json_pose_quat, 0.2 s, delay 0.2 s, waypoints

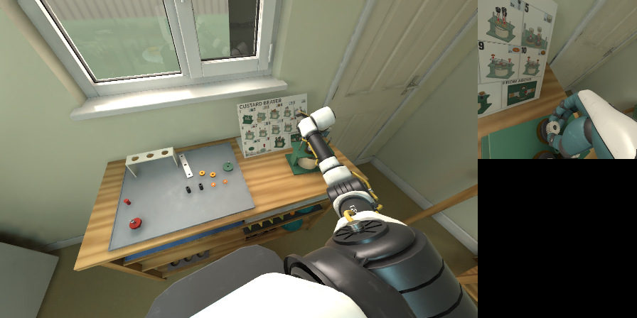R 465 -644 996, 2 -1 -100, 45 -90 2, 12, tips 15 31 124, 24 59 125, 6 57 125, -10 43 56, -22 41 51. Base. Head -25 48. Camera 61 -36 1542, 61 -28 -74, -42 -91 0
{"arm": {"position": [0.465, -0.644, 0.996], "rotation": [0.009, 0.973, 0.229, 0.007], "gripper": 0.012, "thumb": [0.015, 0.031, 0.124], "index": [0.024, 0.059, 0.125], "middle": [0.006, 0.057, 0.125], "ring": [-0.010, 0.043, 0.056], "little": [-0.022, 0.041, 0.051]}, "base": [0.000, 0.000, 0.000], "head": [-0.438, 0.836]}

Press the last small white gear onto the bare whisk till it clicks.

{"arm": {"position": [0.466, -0.647, 0.994], "gripper": 0.000, "thumb": [0.016, 0.048, 0.119], "index": [0.022, 0.049, 0.121], "middle": [0.006, 0.050, 0.122], "little": [-0.021, 0.041, 0.051]}, "base": [0.000, 0.000, -0.001]}
